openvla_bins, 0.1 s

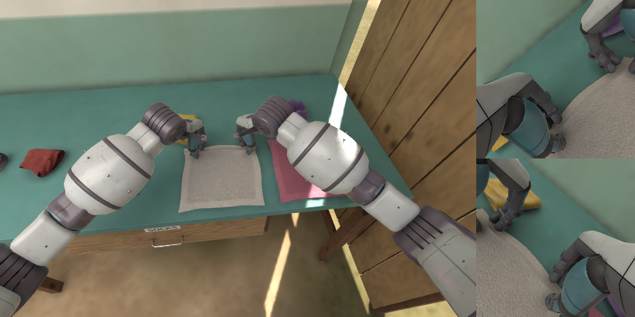R 31 -44 837, 1 64 77, -34 -72 60, 19, tips 21 38 153, 30 77 155, 6 77 154. L -144 -30 825, 1 64 77, -15 76 -63, 19, tips 21 -39 154, 30 -78 155, 6 -79 154. Base. Head -6 52. Camera 1451, 0 -62 -78

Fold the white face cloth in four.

128 129 127 128 128 128 24 128 129 128 128 127 128 128 127 128 128 129 128 128 128 128 23 128 127 128 128 129 128 128 129 128 128 128 128 128 128
